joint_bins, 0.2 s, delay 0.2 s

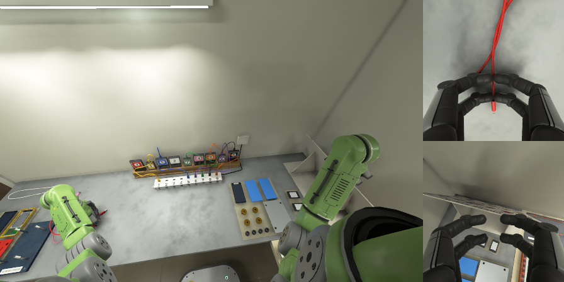R joints 46 -19 74 83 27 -127 154, 355 -594 326, 17 -62 -76, -97 -26 0, 21, tips 19 -18 131, 18 18 130, -18 18 131, -18 -18 130. L joints 44 27 10 57 38 -115 -154, 450 550 4, -1 0 -100, 85 52 0, 0, tips 18 7 131, 18 -9 130, -18 -8 131, -18 8 131. Torso joints 801. Base. Camera 113 -13 802, 71 -11 -69, -15 -99 0

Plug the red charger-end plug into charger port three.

128 128 128 128 128 128 128 42 128 128 128 128 128 128 128 128 128 128 128 128 128 128 128 128 128 128 128 1 128 126 128 128 130 127 128 126 128 128 130 128 128 128 128 128
